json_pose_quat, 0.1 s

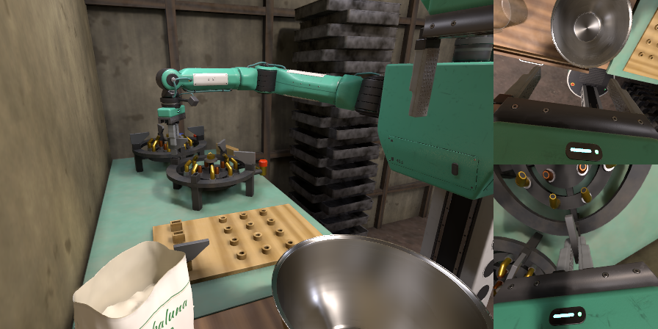R 676 -542 179, 0 0 -100, 60 80 0, 9. L 507 277 377, 0 0 -100, 0 -100 0, 110. Base. Camera 828 445 420, -38 -87 -32, -92 40 0
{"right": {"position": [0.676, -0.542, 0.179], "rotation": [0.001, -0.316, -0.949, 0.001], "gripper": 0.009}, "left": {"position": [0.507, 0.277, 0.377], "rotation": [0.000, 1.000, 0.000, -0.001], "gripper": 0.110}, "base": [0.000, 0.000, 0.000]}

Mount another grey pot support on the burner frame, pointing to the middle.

{"right": {"position": [0.675, -0.542, 0.172], "gripper": 0.000}}
